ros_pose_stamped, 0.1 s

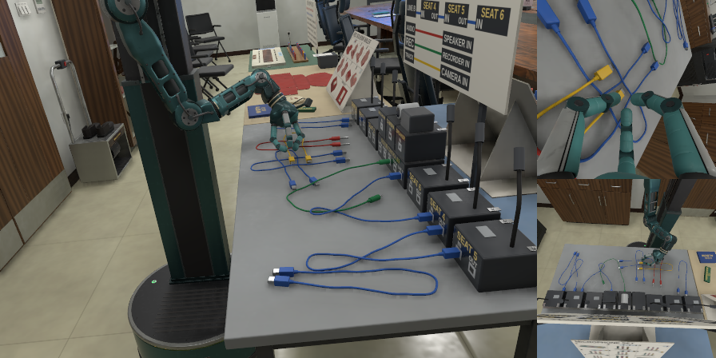R 55 399 49, 76 8 -65, 41 -83 38, 18, tips 0 -19 151, 14 8 151, -14 8 150. Base. Camera 1254 387 508, -90 -5 -43, -1 99 -10
pose: {position: {x: 0.0548, y: 0.3985, z: 0.0494}, orientation: {x: 0.862, y: 0.281, z: 0.412, w: 0.087}}
gripper: {position: 0.0180}
thumb: {thumb_x: 0.0000, thumb_y: -0.0189, thumb_z: 0.1512}
index: {index_x: 0.0142, index_y: 0.0082, index_z: 0.1505}
middle: {middle_x: -0.0144, middle_y: 0.0083, middle_z: 0.1505}
base: {forward: 0.0000, left: 0.0000, turn_left: 0.000}

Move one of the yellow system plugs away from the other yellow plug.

pose: {position: {x: 0.0629, y: 0.3987, z: 0.0396}, orientation: {x: 0.852, y: 0.274, z: 0.436, w: 0.094}}
gripper: {position: 0.0232}
thumb: {thumb_x: 0.0000, thumb_y: -0.0204, thumb_z: 0.1528}
index: {index_x: 0.0180, index_y: 0.0101, index_z: 0.1524}
middle: {middle_x: -0.0182, middle_y: 0.0102, middle_z: 0.1524}
